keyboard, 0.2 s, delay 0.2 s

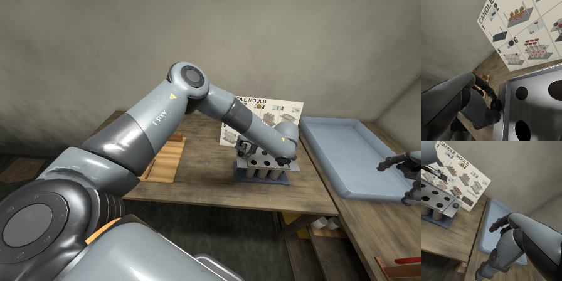R 500 343 191, 1 100 -1, 31 1 95, 57, tips 17 -5 124, 28 92 126, 6 44 75, -13 40 67. L 138 492 418, -33 94 -11, 57 10 -82, 14, tips 16 -25 123, 25 -66 125, 6 -45 63, -14 -42 57. Base. Head 27 45. Camera 648, 0 70 71, 100 0 0

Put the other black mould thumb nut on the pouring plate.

R> a16 f13 w30 q8 x25 thumb 0 9 0 index -1 -8 1 L> r10 i1 q2 l2 z5 thumb 0 2 0 index 0 -3 0
